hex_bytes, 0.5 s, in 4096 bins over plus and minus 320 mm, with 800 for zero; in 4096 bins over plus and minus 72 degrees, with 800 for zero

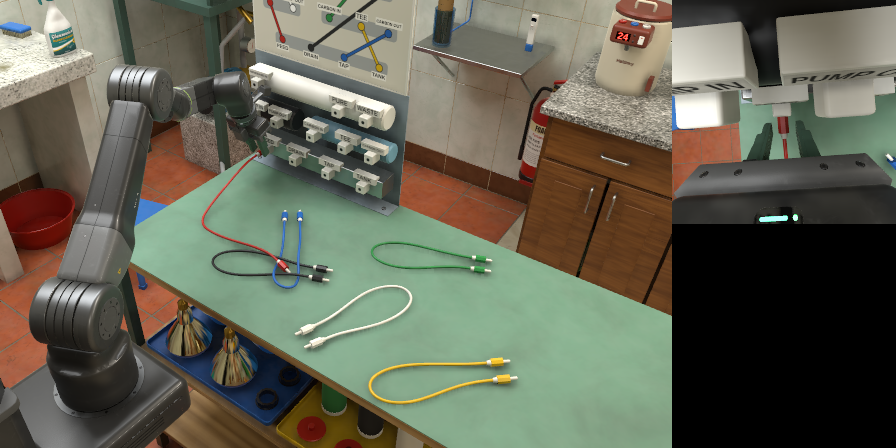R -195 890 1510, 21 93 29, 82 0 -58, 32. Base. Camera 979, 1 60 80, 100 -2 0

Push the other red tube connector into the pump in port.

73A8B56B1786816932B487FE800801
